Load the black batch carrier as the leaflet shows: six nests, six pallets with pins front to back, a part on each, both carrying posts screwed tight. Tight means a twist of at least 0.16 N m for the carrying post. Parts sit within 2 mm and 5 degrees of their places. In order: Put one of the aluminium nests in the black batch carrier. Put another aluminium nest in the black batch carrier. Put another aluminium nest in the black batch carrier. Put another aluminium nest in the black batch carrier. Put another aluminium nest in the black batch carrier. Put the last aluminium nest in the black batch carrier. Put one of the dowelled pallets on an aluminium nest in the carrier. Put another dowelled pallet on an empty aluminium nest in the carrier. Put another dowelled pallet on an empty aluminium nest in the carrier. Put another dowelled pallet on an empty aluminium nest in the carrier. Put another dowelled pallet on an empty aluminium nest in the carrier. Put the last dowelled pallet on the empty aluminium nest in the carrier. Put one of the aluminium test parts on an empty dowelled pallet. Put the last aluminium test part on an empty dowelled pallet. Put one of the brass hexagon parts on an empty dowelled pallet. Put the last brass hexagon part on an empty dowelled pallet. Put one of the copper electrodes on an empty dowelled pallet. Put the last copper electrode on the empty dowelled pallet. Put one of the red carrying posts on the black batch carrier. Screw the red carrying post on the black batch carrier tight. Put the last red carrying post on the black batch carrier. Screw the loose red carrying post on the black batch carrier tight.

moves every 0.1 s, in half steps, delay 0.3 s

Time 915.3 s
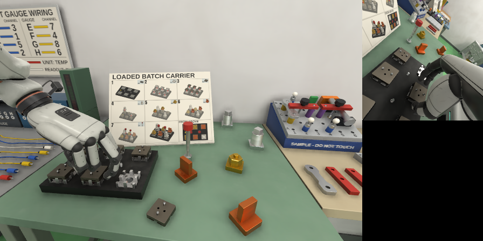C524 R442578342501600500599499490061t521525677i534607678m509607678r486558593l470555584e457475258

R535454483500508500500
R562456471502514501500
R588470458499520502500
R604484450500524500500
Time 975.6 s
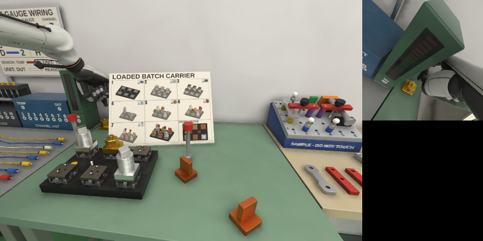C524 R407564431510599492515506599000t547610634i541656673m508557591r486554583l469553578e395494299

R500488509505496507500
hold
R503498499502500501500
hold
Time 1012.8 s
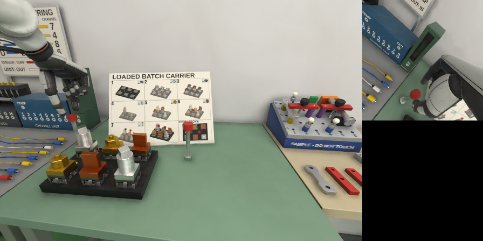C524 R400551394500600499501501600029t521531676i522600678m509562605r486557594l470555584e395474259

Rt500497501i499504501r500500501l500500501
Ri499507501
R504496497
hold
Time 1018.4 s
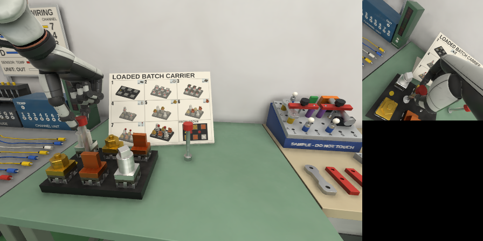C524 R430548357500600500509500600011t521545676i522592678m509564589r486561580l469560572e388473230

hold
R501504498503500499500
R499510497
R499510497503502499500
R500506500
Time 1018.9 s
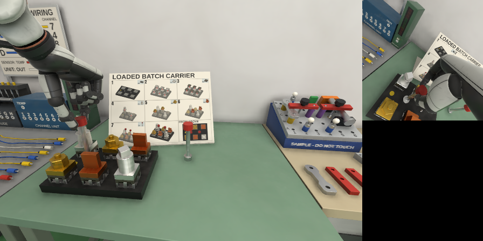C524 R429548357500600500509500600011t521545676i522592678m509564589r486561580l469560572e388473230

R500504500
R500506500
R501510498
R501512498
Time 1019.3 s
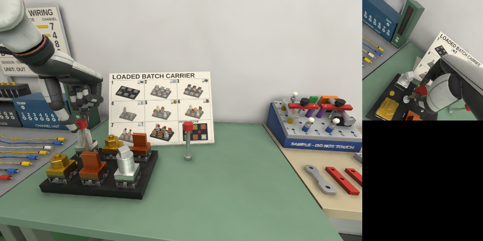C524 R429550357501600502510498599011t521545676i522592678m509564589r486561580l469560572e388473229

hold
hold
Rt500503499i500497499m500500502r500499501l500500501
Rt500496500i500504500m500500503r500499503l500499502
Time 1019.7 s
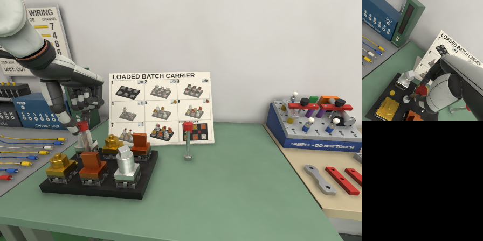C524 R429552357501600502510498599011t521545676i522592678m509564589r486561580l469560572e388473229

Rt498495500i502504500m500499504r500499504l501499503
R500504500t491498500i508502500m500499504l501499503
Rt484503500i515497500m500500503r500500503
Rt482509500i517492500m500500503l500500502
Rt488510500i512491500r500500502
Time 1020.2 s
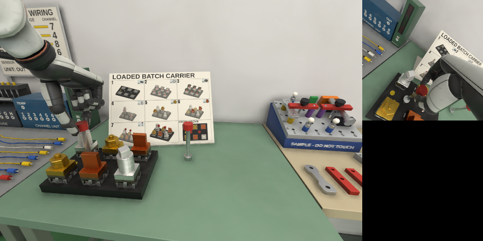C524 R429552357501600502510498599016t521542676i522595678m509563592r486559582l469559574e388473229

Rt497510499i503491499m500500502l501500502
Rt505510499i497491498r500499502
Rt508510499i495491498m500500501
Rt509507500i496495499m500500501
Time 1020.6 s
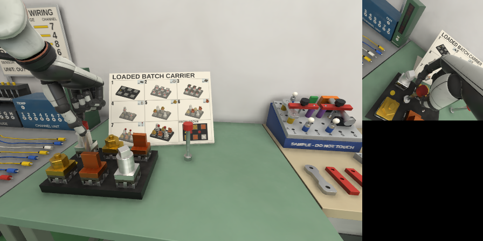C524 R429552357501600502510498599004t501549676i542587678m509563596r486559586l469558577e388473230

Rt509506500i496496499
Rt510505499i495497499m500500501l500500501
Rt511505498i494498498r500500501
Rt513505498i493498498
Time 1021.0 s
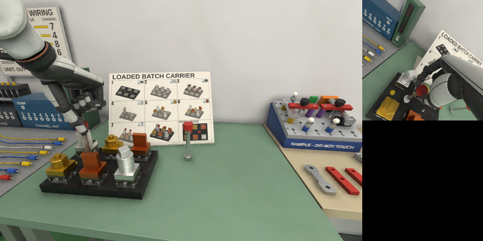C524 R430552357501600502510498599000t503551677i539583677m509563597r486558587l470558578e388473230

Rt513506498i492497498
Rt513507498i492495498
Rt512509498i493494498
Rt511510497i495493498
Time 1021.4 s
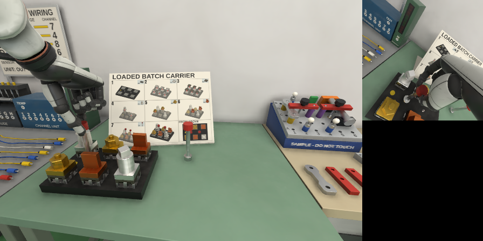C524 R429552357501600502510498599008t509546677i532588678m509563598r486558588l469558579e388473230

R499498497t505500499i497501500m500500501
Rt503497499i499504500
Rt500496500i500504500
Rt495498500i506502500
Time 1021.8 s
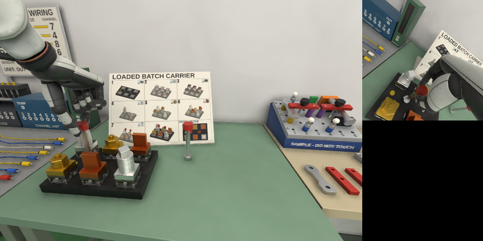C524 R429552357501600502510498599012t520544677i522592678m509563598r486558588l469558579e388473230

Rt487502500i512498500
Rt482507500i517493500
Rt484510500i514491500
Rt493510500i507491499
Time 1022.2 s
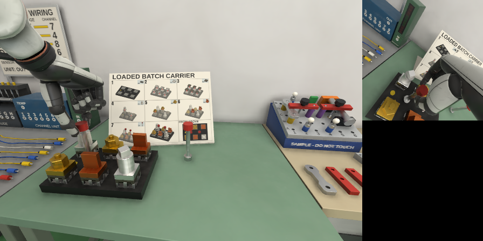C524 R429552357501600502510498599017t520541676i523596678m509563599r486558588l469558579e388473229

Rt502510499i499491498
Rt508510499i495491498
Rt509507500i495494499
Rt509506500i496496499
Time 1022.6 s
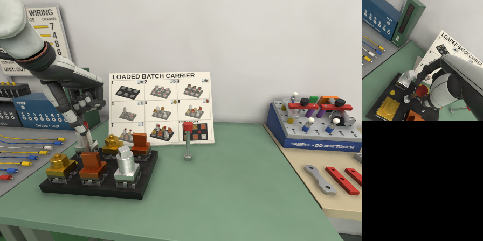C524 R429552357501600502510498599004t500550677i542587678m509563599r486558588l469558579e388473229

Rt510505499i496497498
Rt511505498i495497498
Rt512505498i493497498
Rt513505498i492497498
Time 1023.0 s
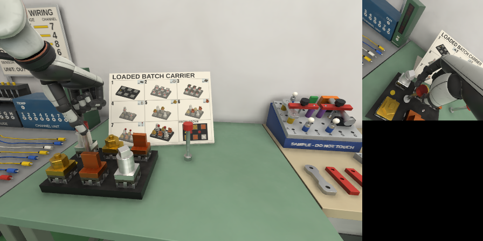C524 R429552357501600502510498599001t503551677i538584678m509563599r486558588l469558579e388473229

Rt513506498i491496498
Rt513508498i493494498
Rt511509498i494493498
Rt505501500i496500500
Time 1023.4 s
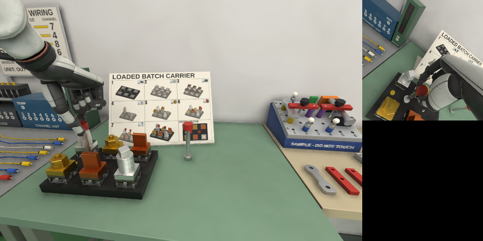C524 R429552357501600502510498599008t510547677i532589678m509563599r486558588l469558579e388473229

Rt503498500i498503500
Rt502496499i500504499
Rt498497499i503503499
Rt490500500i510500500
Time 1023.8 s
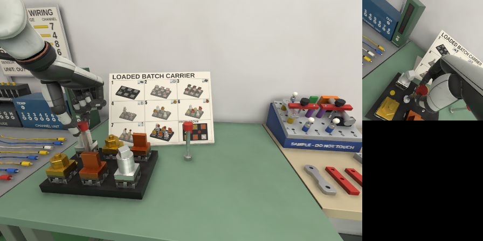C524 R429552357501600502510498599013t520544677i522593678m509563599r486558588l469558579e388473229

Rt483505500i515495500
Rt482509500i516491500
Rt490510500i510491500
Rt499510500i502491500
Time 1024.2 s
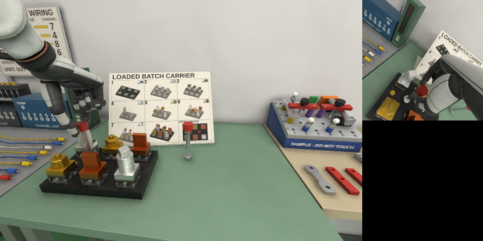C524 R429552357501600502510498599017t514541677i529596678m509563599r486558588l469558579e388473229

Rt506510499i496491498
Rt508510499i494491498
R500500500t509506500i496495499
Rt509505499i496496499
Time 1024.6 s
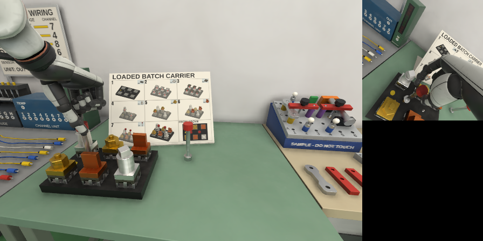C524 R429552357501600502510498599001t501551677i541584678m509563599r486558588l469558579e388473229

Rt510505499i495497498
Rt511505498i493497498
Rt512505498i492497498
Rt513506498i492496498
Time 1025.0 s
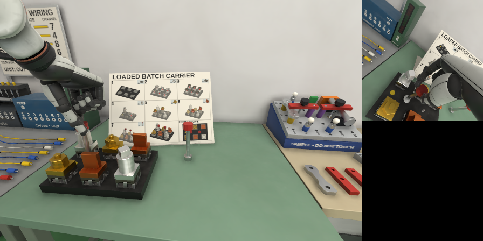C524 R429552357501600502510498599002t504550677i537584678m509563599r486558588l469558579e388473229

Rt513507498i493495498
Rt512509498i494493498
Ri495492498
Rt504499499i497502499
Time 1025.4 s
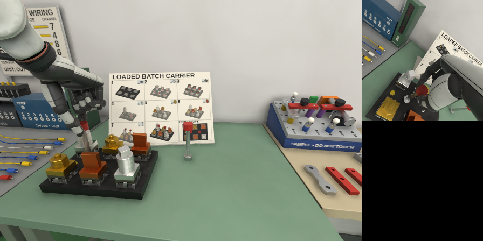C524 R429552357501600502510498599009t512546677i529590678m509563599r486558588l469558579e388473229

Rt501496499i499504499
Rt499496499i501504499
Rt493498500i507501500
Rt486503500i514497500
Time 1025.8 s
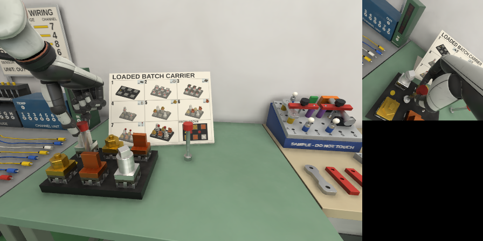C524 R429552357501600502510498599012t521544677i522593678m509563599r486558588l469558579e388473229

Rt482508500i517492500
Rt486510500i513491500
Rt495510500i505492500
Rt503510499i498491499
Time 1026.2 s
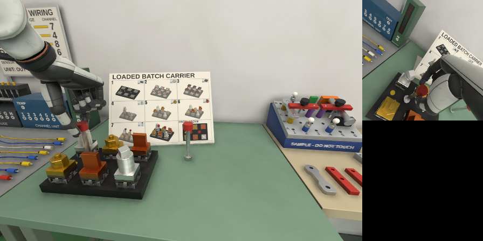C524 R429552357501600502510498599015t511542676i533594677m509563599r486558588l469558579e388473229

Rt507510499i494490498
Rt508507500i495494499
Rt509506500i496496499
Rt510505499i496497498
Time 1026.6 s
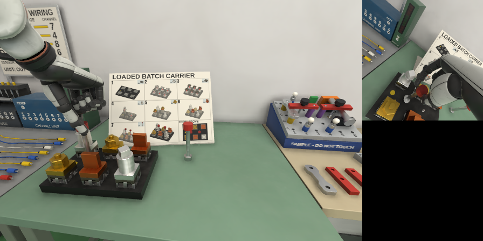C524 R429552357501600502510498599001t501551677i541584677m509563599r486558588l469558579e388473229

Rt511505499i495497498
Rt512505498i493497498
Rt513505498i492497498
Rt513506498i491495498
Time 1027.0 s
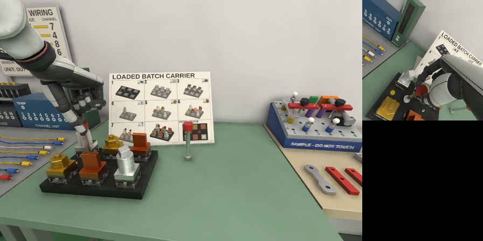C524 R429552357501600502510498599002t504551677i537584678m509563599r486558588l469558579e388473229

Rt512508497i492494497
Rt510509497i494492498
Rt505500499i497500499
Rt502497500i499503500
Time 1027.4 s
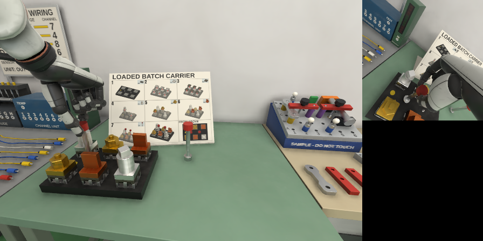C524 R429552357501600502510498599010t513545677i528591678m509563599r486558588l469558579e388473229

Rt500496500i500504500
Rt496497500i504503500
Rt488501500i511499500
Rt483506500i517494500
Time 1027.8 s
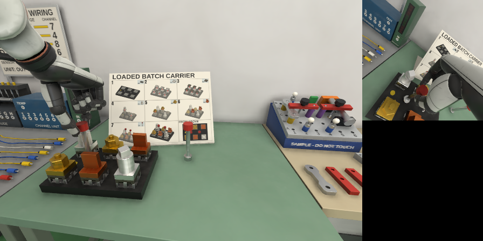C524 R429552357501600502510498599015t521543676i522594678m509563599r486558588l469558579e388473229

Rt484510500i516491500
Rt491510499i508491499
Rt500510499i500491499
Rt506510499i495491498
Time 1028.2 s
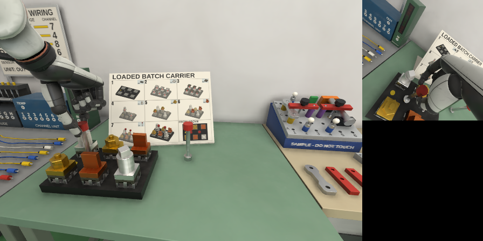C524 R429552357501600502510498599014t509543677i533594678m509563599r486558588l469558579e388473229

Rt508510499i495492498
Rt509506500i496496499
Rt509505500i496497499
Rt511504499i495497498
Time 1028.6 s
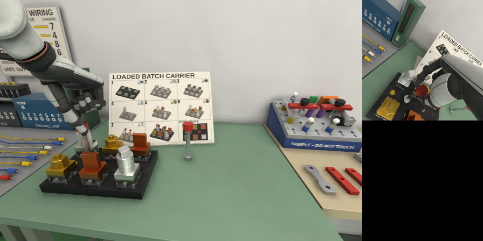C524 R429552357501600502510498599000t502552676i539583677m509563599r486558588l469558579e388473229

Rt512504498i493497498
Rt513505498i492497498
Rt514506498i492496498
Rt513508498i493494498
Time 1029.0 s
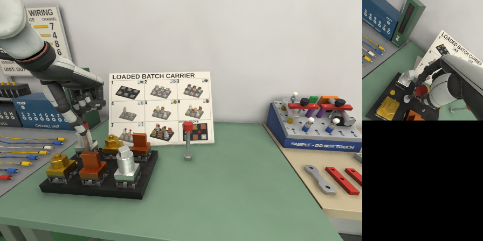C524 R429552357501600502510498599004t505549677i536586678m509563599r486558588l469558579e388473229

Rt512509498i494493498
Ri496492498
Rt504499499i498502499
Rt501496499i499504499
